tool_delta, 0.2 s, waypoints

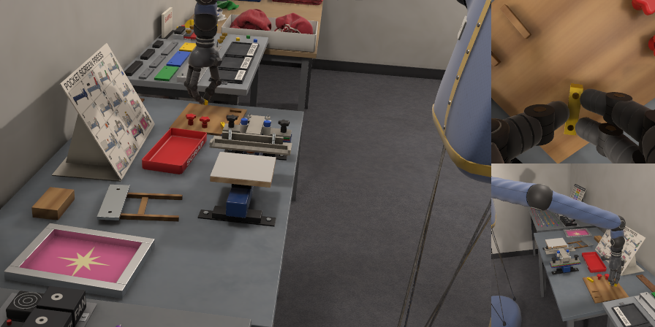R -108 732 2108, -1 100 1, -80 0 -60, 7, tips 0 -15 176, 15 16 177, -15 13 178. Base. Camera 801, 2 42 91, 100 -5 0

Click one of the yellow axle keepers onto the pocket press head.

R560510479500501516493t500509496i500495498m500491497 B500501500
